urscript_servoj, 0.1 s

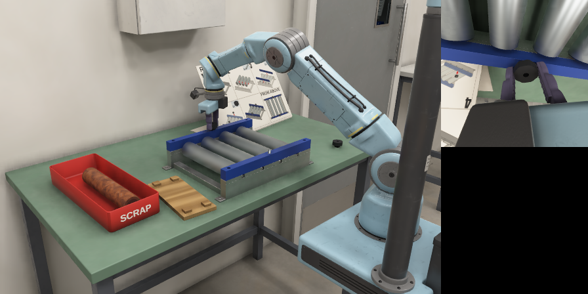R joints -18 46 -20 69 -7 79 132, 681 78 109, 0 -1 -100, -38 92 -1, 34. Torso joints 479. Base. Camera -399 951 589, 71 -59 -38, -64 -77 -1
servoj([-0.3076, 0.8112, -0.3501, 1.2072, -0.1268, 1.3816, 2.3107])
rq_move(136)
set_torso([0.479])
set_base([0.000, 0.000, 0.0000])

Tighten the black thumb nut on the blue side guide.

servoj([-0.3074, 0.8110, -0.3546, 1.2059, -0.1248, 1.3850, 2.3226])
rq_move(57)
set_base([0.000, 0.000, 0.0002])
